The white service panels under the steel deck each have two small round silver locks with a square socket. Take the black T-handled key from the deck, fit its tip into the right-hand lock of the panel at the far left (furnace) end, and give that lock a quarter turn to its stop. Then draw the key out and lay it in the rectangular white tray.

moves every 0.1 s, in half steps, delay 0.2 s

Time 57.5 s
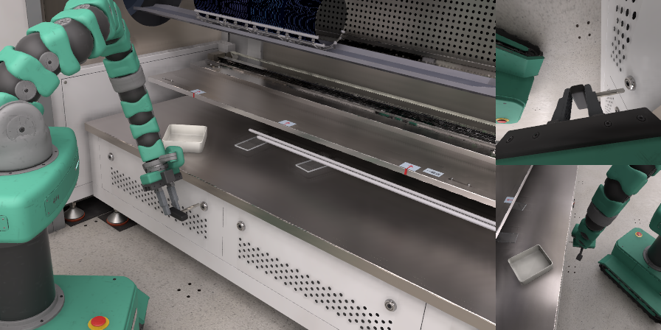C525 R455699608533590470567500574025e417582622

R478378527498498504500
R481380540499496502500
R489402559497490501500
R496426587499486502500
R502456607497484501500
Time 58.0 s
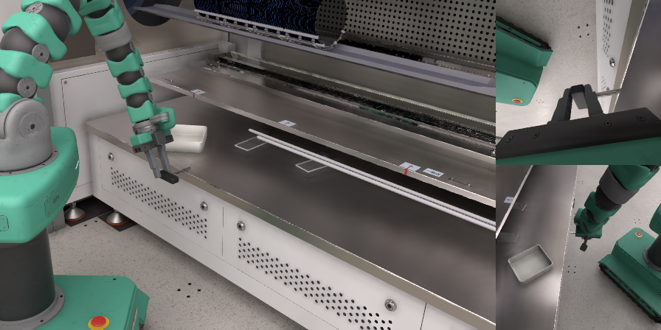C525 R448670612532591472566500575025e407554622

R505476618500482500500
R508492626501480498500
R511494630503480499500e526526539
R512498628502480501500e533530542
R513498621502482501500
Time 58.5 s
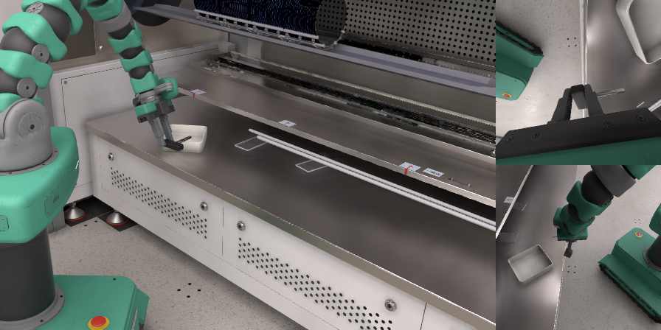C525 R449659640535590476554501584025e407549627

R512504619503484499500
R512510614503486499500e523564540
R512520590e518564537
R511522561503496499500
R510518534
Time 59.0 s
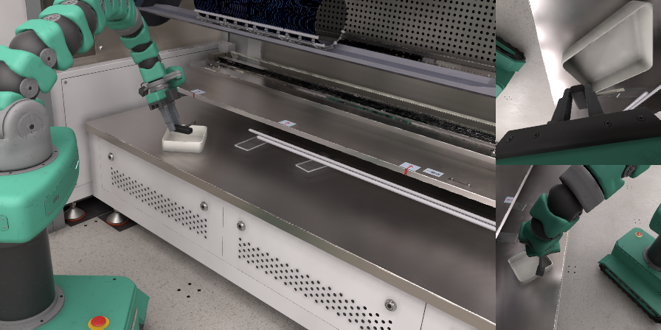C525 R451660671538591481541502591025e414561638

R506512512501498498500
R503500504
hold
hold
R502498501
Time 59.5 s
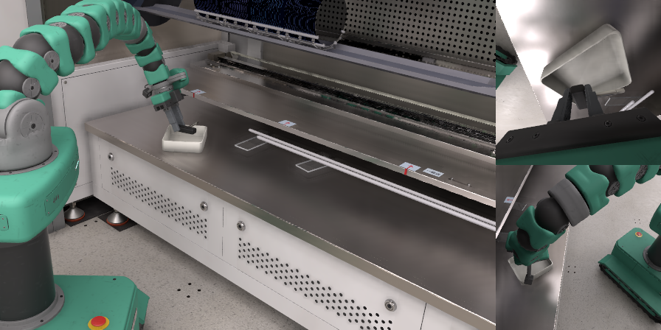C525 R453664680539591483539501592025e416570642

R501502498
R502510496
R503532493
R504550491
R501552494
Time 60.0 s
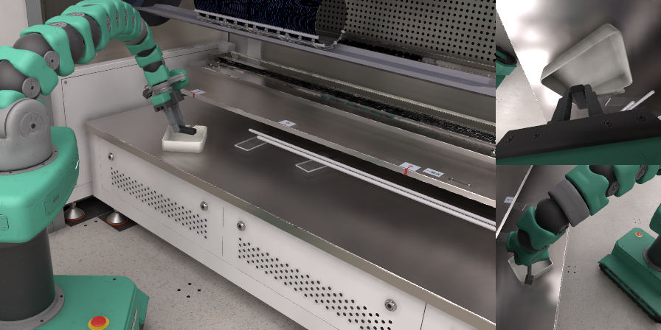C525 R453665679539590483539501592025e416570642

R499538497
R500520500
R500506500502500501500
hold
hold
